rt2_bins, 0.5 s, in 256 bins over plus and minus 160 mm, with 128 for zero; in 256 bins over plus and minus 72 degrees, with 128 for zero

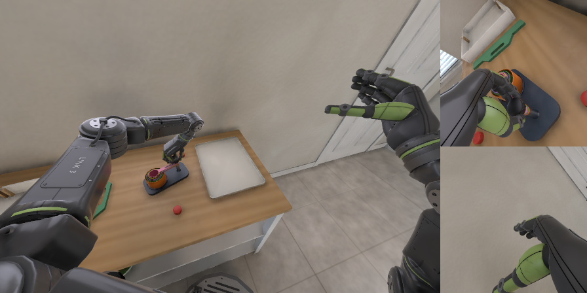R 455 -164 499, 58 81 -2, 76 -54 35, 96, tips 15 -12 123, 21 106 124, 4 106 125, -13 107 122, -28 104 102. L 523 339 99, -2 1 -100, 51 -86 -2, 23, tips 16 -27 124, 24 -66 125, 6 -66 125, -10 -43 56, -22 -42 51. Base. Camera 104 19 620, 72 17 -67, 23 -97 0

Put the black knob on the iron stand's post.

0 128 128 128 128 128 128 0 128 128 128 128 128 128 128 128 128 128 128 128 128 128 128 127 128 127 127 127 31 232 128 128 128 128 128 128 128 128 128 128 128 128 128 128 128 128 128 128
